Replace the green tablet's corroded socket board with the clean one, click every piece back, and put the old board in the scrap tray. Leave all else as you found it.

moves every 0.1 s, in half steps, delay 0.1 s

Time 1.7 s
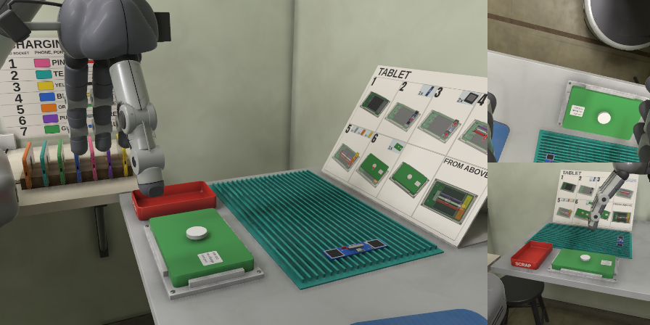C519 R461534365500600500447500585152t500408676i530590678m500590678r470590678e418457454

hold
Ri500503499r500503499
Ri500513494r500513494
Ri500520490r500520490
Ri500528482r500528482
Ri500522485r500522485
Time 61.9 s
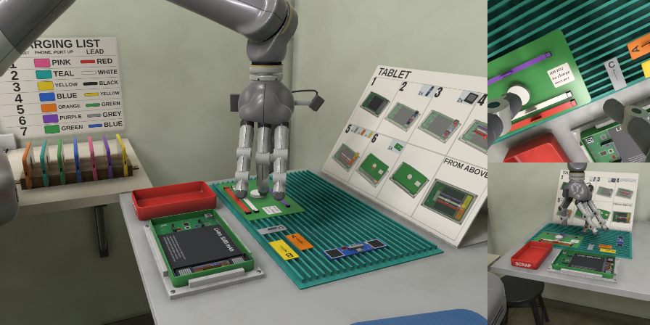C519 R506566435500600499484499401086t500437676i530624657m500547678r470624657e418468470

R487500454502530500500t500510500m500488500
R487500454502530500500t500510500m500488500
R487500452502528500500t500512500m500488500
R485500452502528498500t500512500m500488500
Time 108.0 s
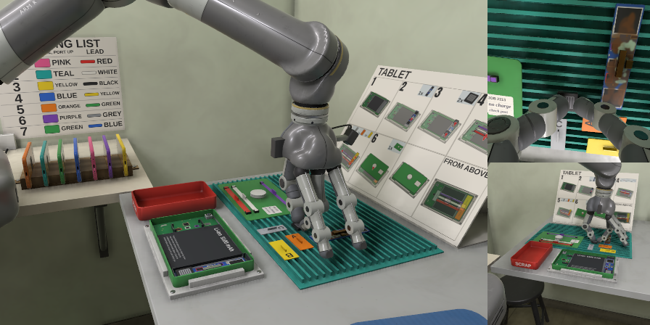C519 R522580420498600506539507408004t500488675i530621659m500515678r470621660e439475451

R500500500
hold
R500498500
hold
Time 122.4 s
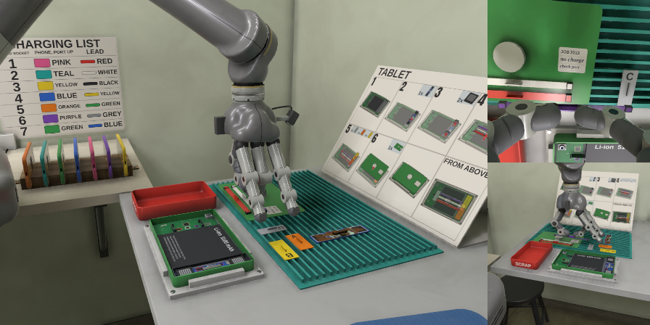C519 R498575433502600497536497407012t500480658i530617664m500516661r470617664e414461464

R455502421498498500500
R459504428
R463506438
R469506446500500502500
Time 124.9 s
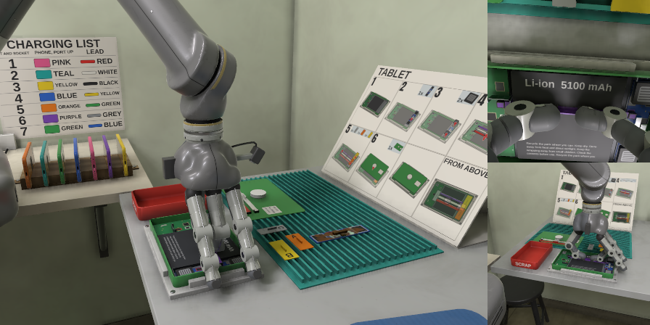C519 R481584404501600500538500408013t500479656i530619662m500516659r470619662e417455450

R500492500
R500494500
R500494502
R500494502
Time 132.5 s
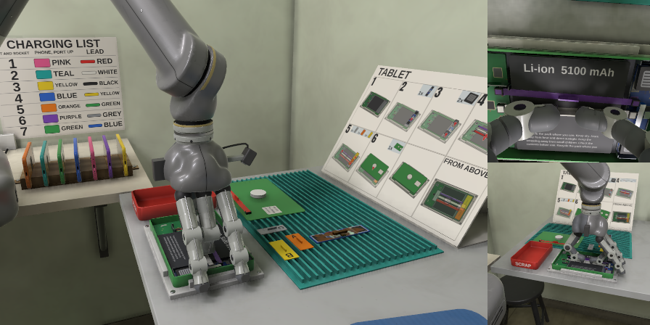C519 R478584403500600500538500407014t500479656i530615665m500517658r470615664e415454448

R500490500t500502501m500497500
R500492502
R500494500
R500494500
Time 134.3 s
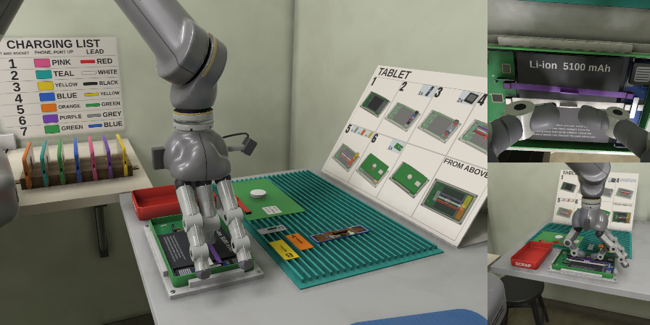C519 R478579403500600500538500407018t500478658i530625657m500520660r470624657e412452449

R525474576498500500500
R529482592
R531492602498502500500
R533496604498502498500
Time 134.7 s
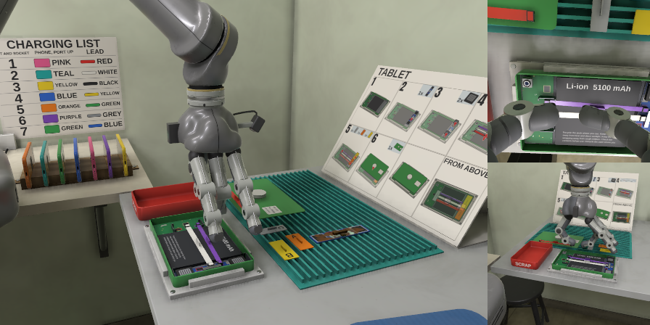C519 R483573418500600499537499407019t500478658i530625657m500520660r470624657e406452455

R533500604498502498500
R533502602e499532554
R527506588500502500500e501530546
R519506564
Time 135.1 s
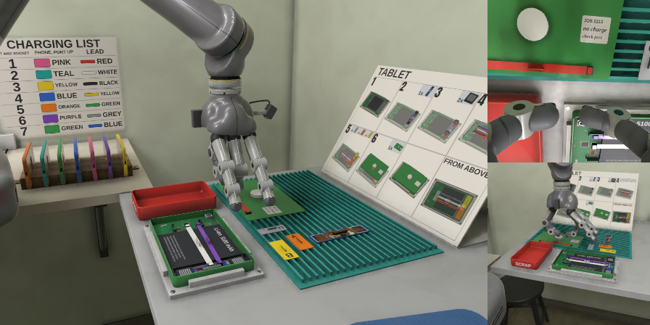C519 R490572441501600497536497407019t500478658i530625657m500520660r470624657e405457466

R512502536
R506500514
hold
hold
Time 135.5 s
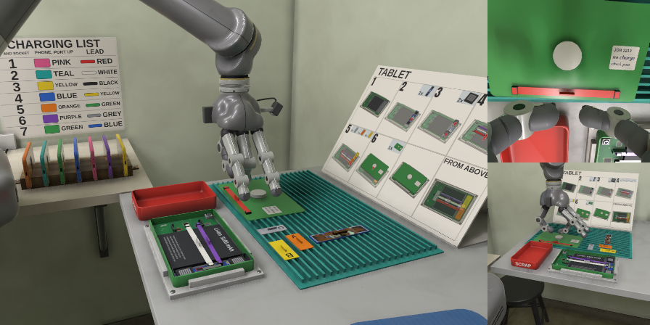C519 R493573451501600497535497406019t500478658i530625657m500520660r470624657e405460471

hold
hold
R498516500
R498532500
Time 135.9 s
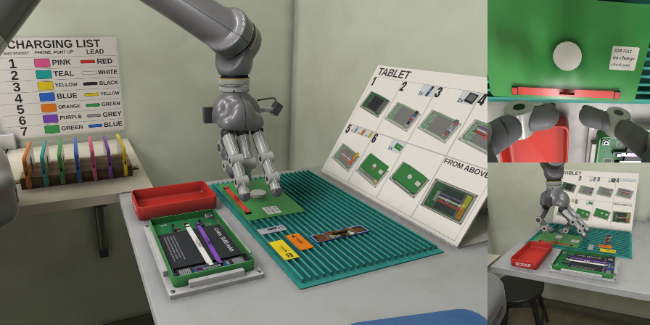C519 R493573450501600497535497406019t500478658i530625657m500520660r470624657e405460470

R500538500
R500532498
R500524498
R500516500
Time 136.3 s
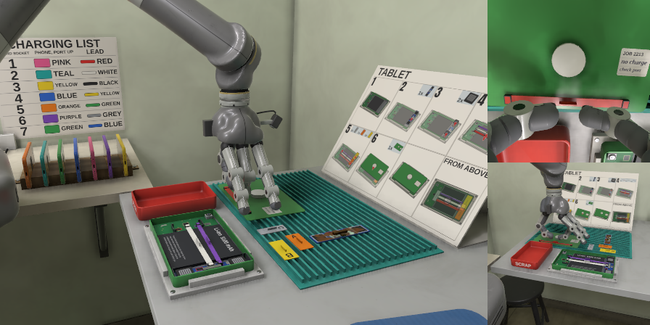C519 R493580450501600497535497406019t500478658i530625657m500520660r470624657e408463472

R500508500
hold
R500500500
hold
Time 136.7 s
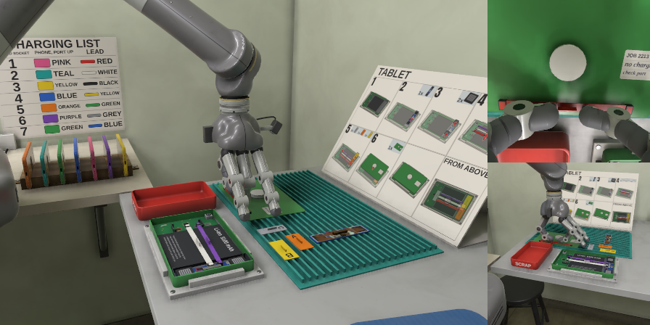C519 R493583450501600497535497406019t500478658i530625657m500520660r470624657e409464472

Rt500506500m500496500
Rt500507500m500495500
Rm500495500
Rt500504500m500495500
Rt500500499i500498502m500497498r500500501
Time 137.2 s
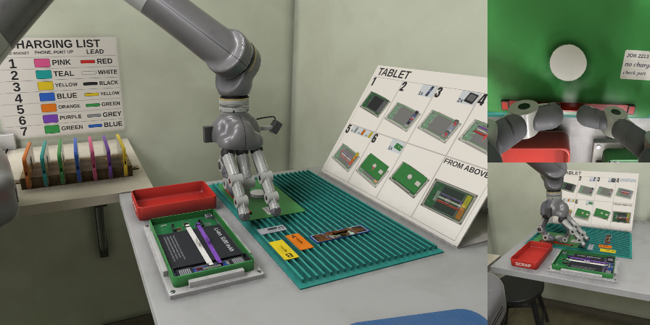C519 R493583450501600497535497406012t500482659i530625657m500518661r470624657e409464472

Ri500496503r500498502
R500500500i500496504r500496504
R498488496i500497503r500493506
R494474488i500495504r500494505
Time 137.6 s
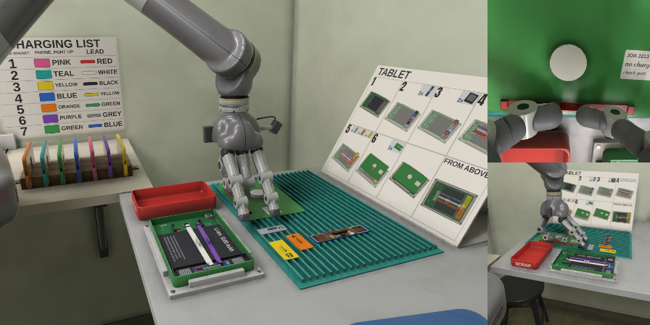C519 R493582450501600497535497406012t500481658i530621660m500517660r470622659e409464472

R486468466i500498502r500495504
R479472442500498500500
R471478422
R465486410
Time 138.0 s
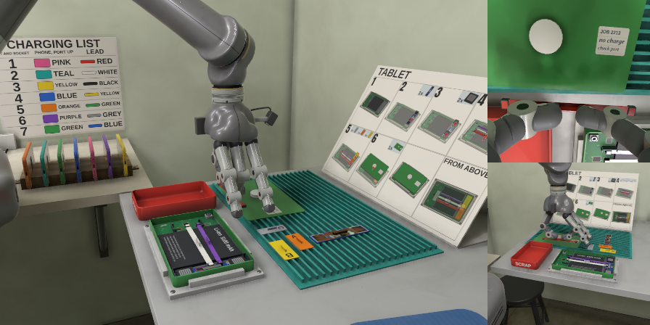C519 R489576441502600497536497407012t500481658i530618663m500517660r470617663e406459468

R463492404
R463496404
R467498412498498500500e500484468
R469502420
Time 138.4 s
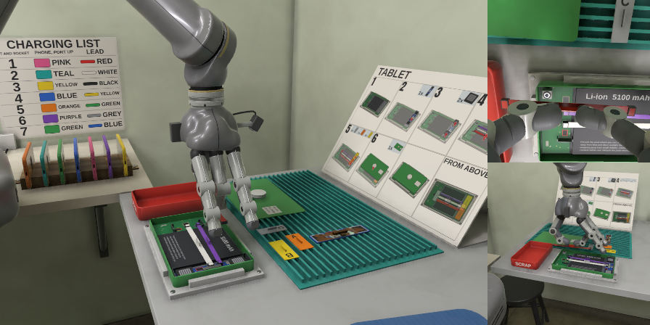C519 R481575420502600498536497407012t500481658i530619662m500517660r470617664e405452457

R473504430
R477506440
R483510452
R486512462
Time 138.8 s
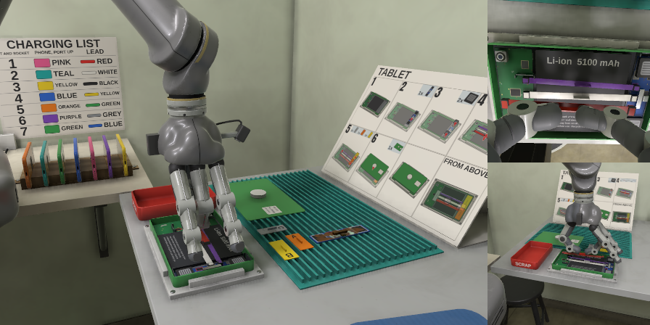C519 R475576405502600497537497407012t500481658i530619662m500517660r470617664e405449451

R492512478
R496512490
R498508496
hold
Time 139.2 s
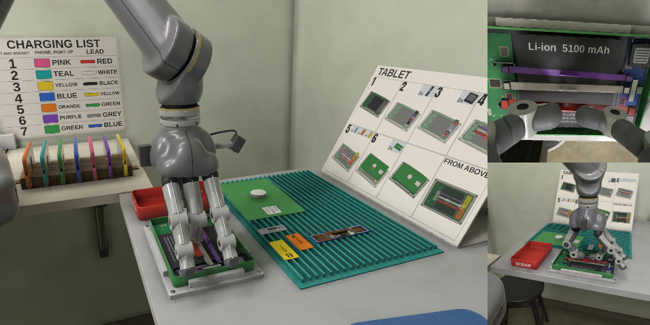C519 R474578401502600497537496407012t500481658i530619662m500517660r470617664e408450449

hold
Rt500501499m500499500r500499501
R500502500500498500500
R500508502504498502500
R500514504508498504500
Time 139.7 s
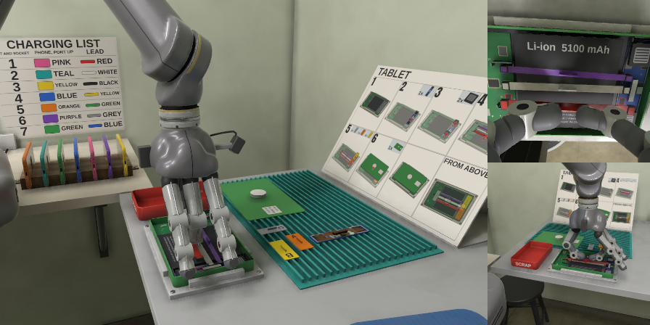C519 R474579401502600497538496407012t500481658i530619662m500517660r470616664e408450449

R500516502
R500514500
R500514500
R500518500
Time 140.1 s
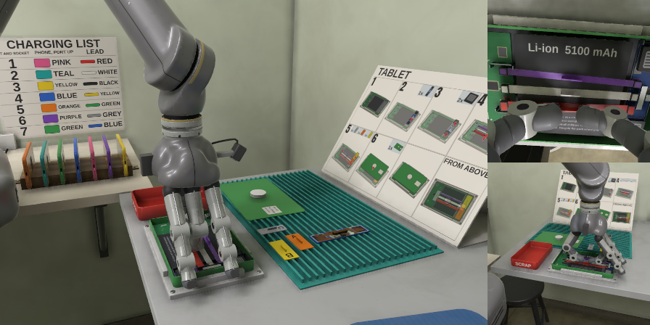C519 R474582401500600500538500408012t500481658i530619662m500517660r470616664e411451447

R500522500
R500524500m500497500
R500520500
R500518500
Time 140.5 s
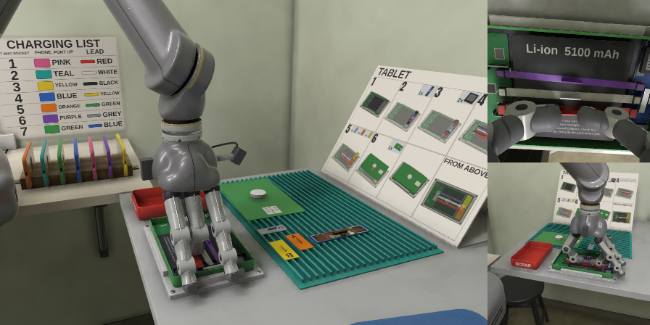C519 R474583401500600500538500408014t500481656i530619662m500518659r470616664e413452447

R500506500
R500496500
R500494500
R500496500
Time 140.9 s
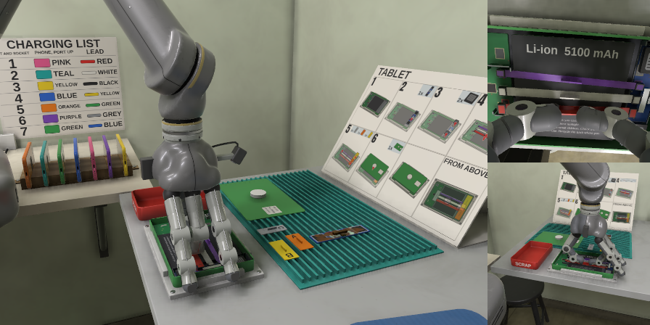C519 R474582401500600501538500408013t500481657i530619662m500517659r470616664e412451447

R500496500
R500494500
hold
hold
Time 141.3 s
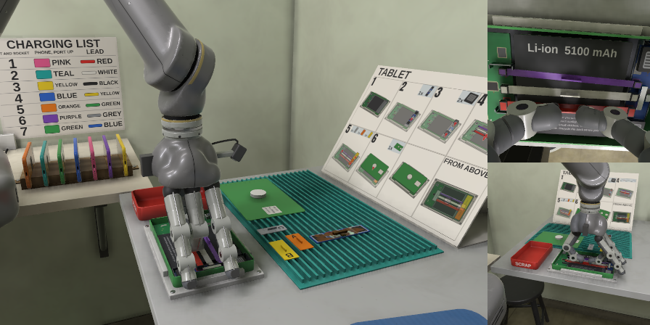C519 R474581401500600500538500408013t500481658i530619662m500517660r470616664e411451447

hold
R498490500496502498500
R498480500494502498500
R498484502496500498500t500502499m500498500
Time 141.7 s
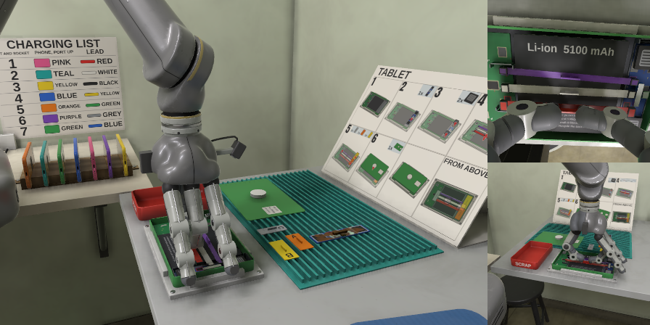C519 R474580401501600498538498407013t500481658i530619662m500517660r470616664e410450448

hold
hold
hold
R502510500502500502500
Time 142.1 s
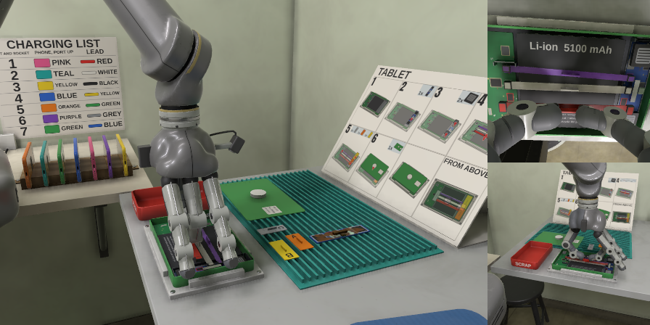C519 R473578401501600497538497407012t500481658i530619662m500517660r470616665e408449448

R504518500506500502500
R504516498
R500512500
R498512500
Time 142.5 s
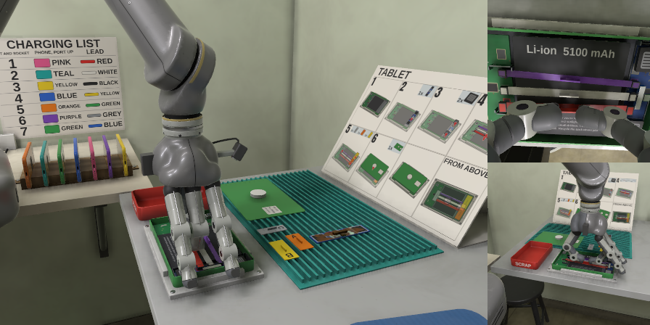C519 R474581401500600500538500407012t500481658i530619662m500517660r470616664e411451447

R500516500
R500518500500500502500
R500522500
R498524500
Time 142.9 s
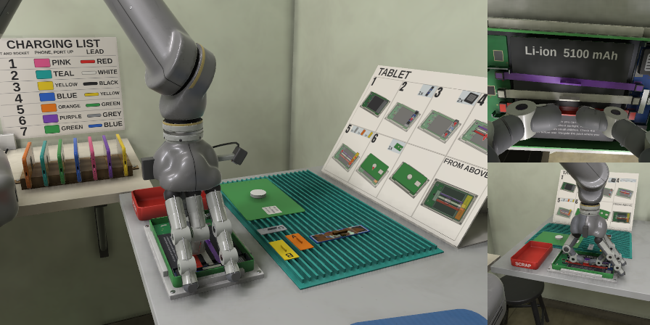C519 R474583401500600500538500407013t500481657i530619662m500517659r470616665e413452448

R498524500
hold
R498520500
R498506500
R498492500
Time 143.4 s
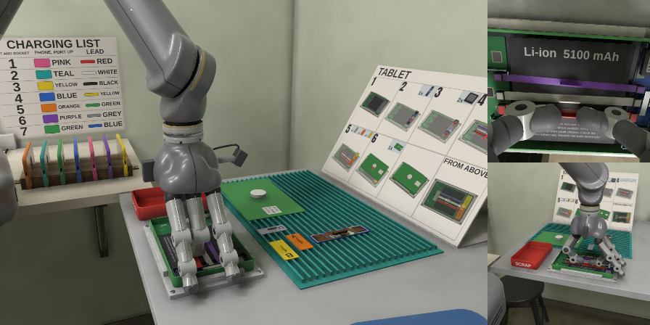C519 R474584401500600500538500407014t500480655i530619662m500518658r470616665e413452448

R498490500
R498492500
R500494500
R500494500
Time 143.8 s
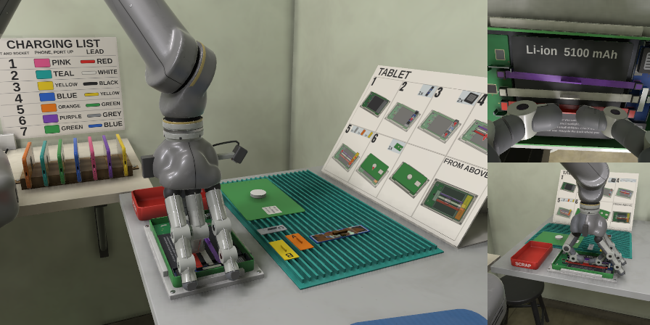C519 R474582401500600500538500407012t500481657i530619662m500517660r470616665e412451447

hold
hold
R500500500t500501500
hold
hold
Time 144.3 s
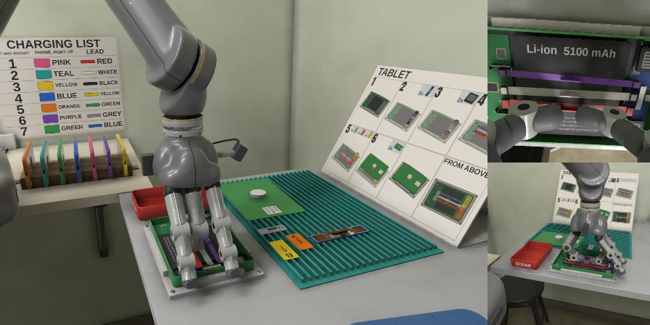C519 R474581401500600500538500407010t500483657i530619662m500517660r470616665e411451447

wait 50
R500498500
R500494500i500502499r500502499
R502484502t500498500i500504497m500500499r500505496
R508472502t500496501i500505495m500503500r500508493
R532466504i500505495r500507494
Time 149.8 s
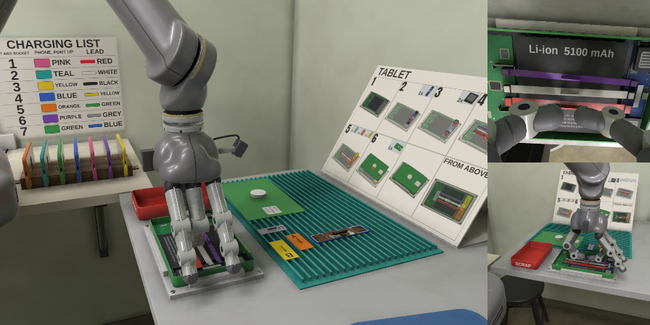C519 R474579402500600500538500407010t500482657i530620661m500516660r470618662e410450447

R558470507498498500500
R582480509498498500500
R596486511m500501500e556542519
R602494511498500498500e562548517
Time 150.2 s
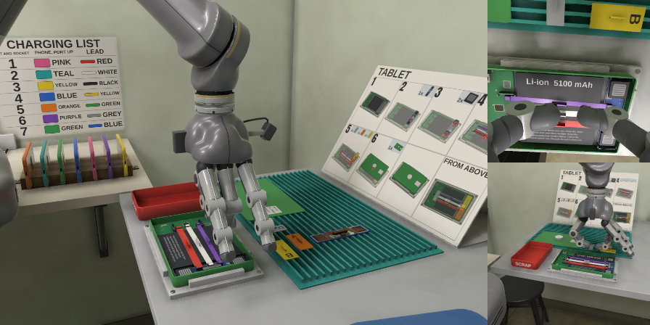C519 R488573403500600499538499408016t500479658i530624657m500518660r470625657e414453449

R602500513e562550511
R600504513
R594508511498498498500
R574508509
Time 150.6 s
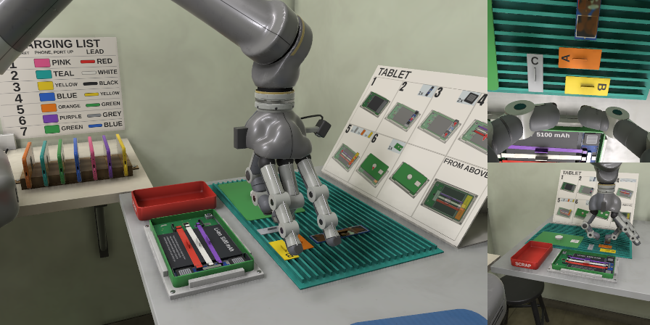C519 R511573406500600497539498408017t500479658i530624657m500519660r470625657e429465451

R548506507
R524502502
hold
R500500500
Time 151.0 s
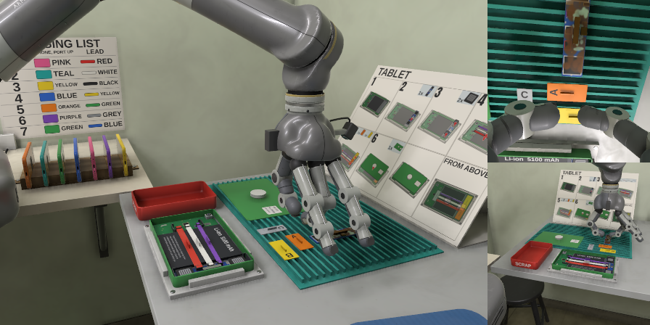C519 R520574407500600497539497408017t500479658i530624657m500519660r470625657e436472450

R498500500500500498500
hold
hold
R500516500
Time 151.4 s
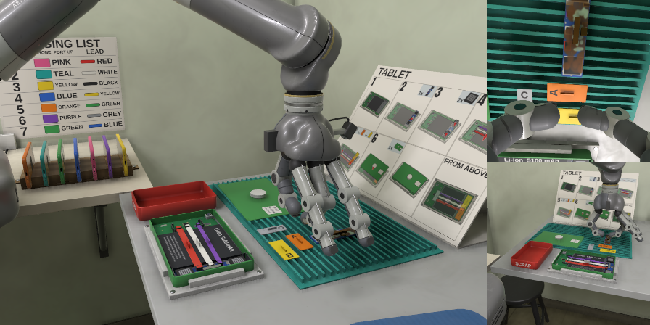C519 R520574407501600497539497408017t500479658i530624657m500519660r470625657e436471450

R500532498500502500500
R500538498
R498534500
R498526500
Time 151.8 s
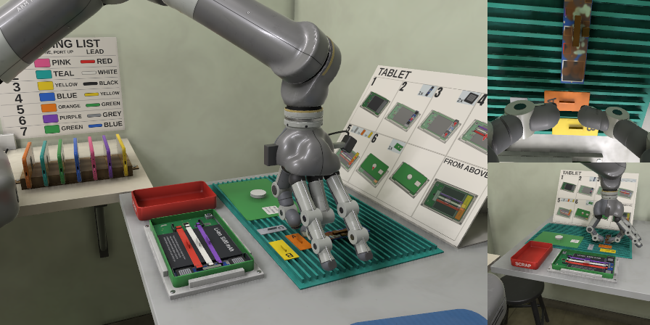C519 R520581407501600497539497408017t500479658i530624657m500519660r470625657e438474451

R500518498
R500510500
R500502500
hold
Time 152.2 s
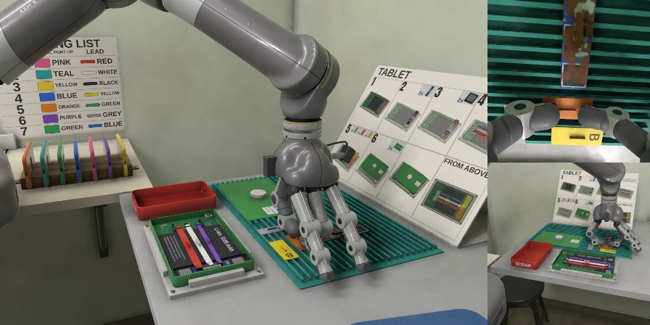C519 R520584407501600497539497408017t500479658i530624657m500519660r470625657e439475451

hold
Rt500505500m500496500
Rm500495500
Rt500505500m500495500
Rt500504500m500495500
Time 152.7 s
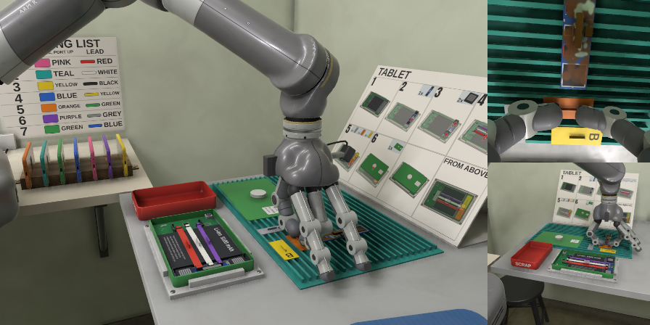C519 R520584407501600497539497408011t500482658i530624657m500516660r470625657e439475451

Rt500500499i500499501m500498499
Ri500497503r500498502
R500500500m500498498r500496503
R498486500500508500500i500496504r500496503
R492472496500518500500i500494505r500497502
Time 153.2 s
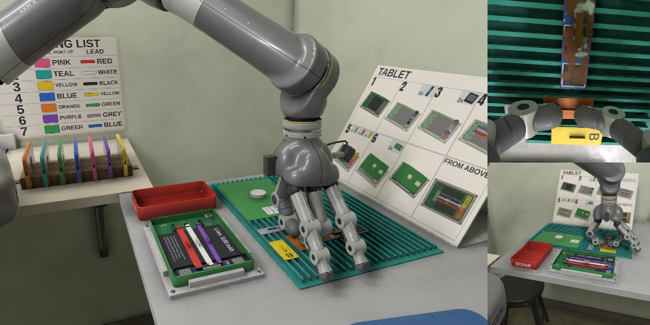C519 R520584407501600497538497408010t500482658i530622659m500515660r470622660e439475451

R472466484500536500500r500495504
R452468471500556500500
R434472463500570500500e474486526
R422480457500578500500
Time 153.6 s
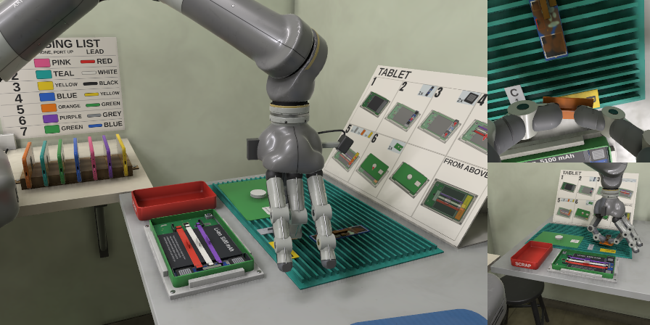C519 R512577402501600497505497400010t500481658i530617663m500515660r470617663e435472453

R419490453500582500500i500499501
R419494451500582502500
R423500453500578502500
R428504457500572502500
